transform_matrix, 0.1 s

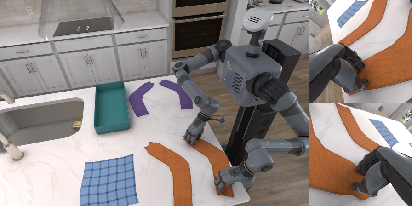R 396 180 17, 1 0 -100, 91 42 1, 27, tips 16 24 124, 25 67 125, 6 68 125, -14 68 121. L 351 443 16, 0 1 -100, -99 12 0, 27, tips 16 -25 123, 26 -69 124, 6 -68 124, -14 -68 121. Base. Camera 714 810 899, -12 -74 -66, -98 20 -5
right matrix: -0.422 0.906 0.008 0.396 0.907 0.422 0.001 0.180 -0.002 0.007 -1.000 0.017; gripper: 0.027; thumb: 0.016 0.024 0.124; index: 0.025 0.067 0.125; middle: 0.006 0.068 0.125; ring: -0.014 0.068 0.121
left matrix: -0.123 -0.992 0.001 0.351 -0.992 0.123 0.005 0.443 -0.006 0.000 -1.000 0.016; gripper: 0.027; thumb: 0.016 -0.025 0.123; index: 0.026 -0.069 0.124; middle: 0.006 -0.068 0.124; ring: -0.014 -0.068 0.121
base: 0.000 0.000 0.000

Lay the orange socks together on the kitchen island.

right matrix: -0.421 0.907 0.011 0.397 0.907 0.421 0.000 0.182 -0.005 0.010 -1.000 0.013; gripper: 0.017; thumb: 0.017 0.030 0.124; index: 0.024 0.061 0.125; middle: 0.006 0.063 0.125; ring: -0.014 0.062 0.121
left matrix: -0.124 -0.992 -0.006 0.351 -0.992 0.124 0.002 0.441 -0.002 0.006 -1.000 0.012; gripper: 0.020; thumb: 0.016 -0.029 0.123; index: 0.026 -0.065 0.124; middle: 0.006 -0.064 0.124; ring: -0.014 -0.063 0.121
